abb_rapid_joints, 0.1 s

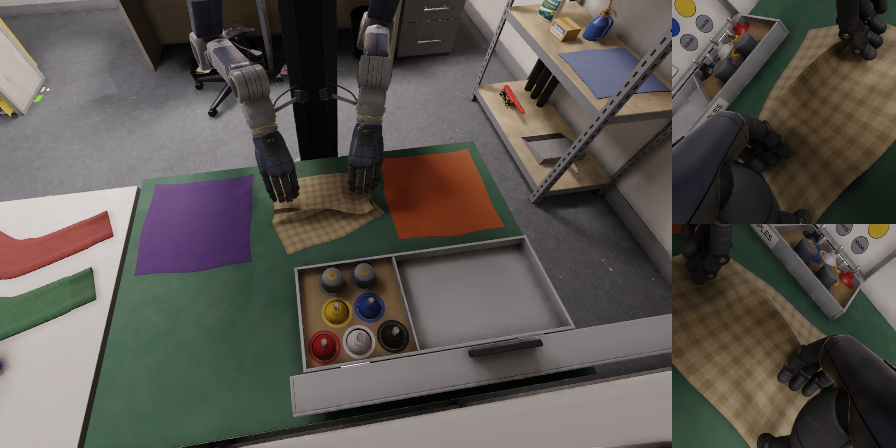R joints -44 -15 23 113 0 -61 7, 388 -112 23, 3 -1 -100, 96 28 2, 52, tips 15 14 124, 21 80 125, 4 80 125, -12 81 121, -28 83 109. L joints 31 -14 -48 109 -9 -62 -4, 391 62 23, 2 1 -100, -95 31 -1, 52, tips 15 -14 125, 21 -80 125, 4 -81 125, -12 -81 122, -28 -83 110. Torso joints 598. Base. Camera 904 -60 638, -53 7 -84, 14 99 -1
T_ROB_R: MoveAbsJ [-44.3,-14.6,23.0,112.5,-0.2,-61.1,7.5], vmax, fine, tool0;
T_ROB_R: g_MoveTo 51.6;
T_ROB_R: Set_thumb [15.1,13.8,124.4];
T_ROB_R: Set_index [20.7,80.4,125.3];
T_ROB_R: Set_middle [4.2,80.2,125.0];
T_ROB_R: Set_ring [-12.0,81.0,121.4];
T_ROB_R: Set_little [-27.6,82.9,109.2];
T_ROB_L: MoveAbsJ [31.4,-14.3,-48.3,109.3,-9.1,-61.6,-4.2], vmax, fine, tool0;
T_ROB_L: g_MoveTo 51.9;
T_ROB_L: Set_thumb [15.2,-13.5,124.6];
T_ROB_L: Set_index [21.4,-80.4,125.3];
T_ROB_L: Set_middle [4.4,-80.5,125.4];
T_ROB_L: Set_ring [-12.2,-81.5,122.0];
T_ROB_L: Set_little [-27.6,-83.4,109.6];
Set_torso [597.6];
Set_base [0.0,0.0,0.0];

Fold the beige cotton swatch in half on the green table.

T_ROB_R: MoveAbsJ [-44.3,-14.6,23.0,112.4,-0.2,-61.0,7.5], vmax, fine, tool0;
T_ROB_R: g_MoveTo 51.4;
T_ROB_R: Set_thumb [15.2,13.4,124.4];
T_ROB_R: Set_index [20.8,80.6,125.4];
T_ROB_R: Set_middle [4.1,80.2,125.0];
T_ROB_R: Set_ring [-12.1,80.8,121.3];
T_ROB_R: Set_little [-27.6,82.8,108.9];
T_ROB_L: MoveAbsJ [31.4,-14.4,-48.2,109.3,-9.1,-61.5,-4.2], vmax, fine, tool0;
T_ROB_L: g_MoveTo 52.2;
T_ROB_L: Set_thumb [15.4,-13.2,124.7];
T_ROB_L: Set_index [21.6,-80.2,125.4];
T_ROB_L: Set_middle [4.4,-80.7,125.5];
T_ROB_L: Set_ring [-12.2,-81.2,122.0];
T_ROB_L: Set_little [-27.5,-83.3,109.6];
Set_base [0.1,0.0,0.0];
